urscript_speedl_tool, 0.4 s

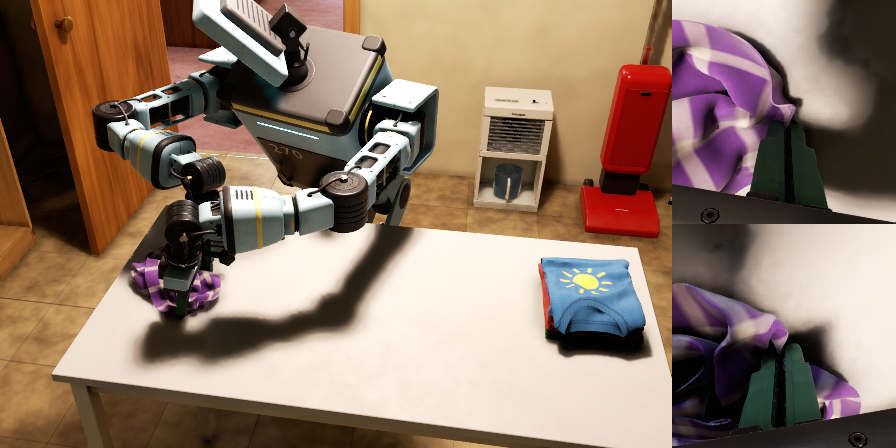R -292 973 1259, -5 97 -25, 98 -1 -20, 5. L -321 975 1136, -14 99 2, -9 1 -100, 2. Base. Camera 1813, -1 56 83, 100 1 0

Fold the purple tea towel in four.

speedl(in_tool([-0.034, -0.015, -0.125, -0.03, -0.01, -0.16]), a=5) # right
rq_move(240) # right
speedl(in_tool([0.024, 0.011, -0.138, 0.01, -0.04, -0.14]), a=5) # left
rq_move(248) # left
set_base([0.000, 0.000, 0.000])
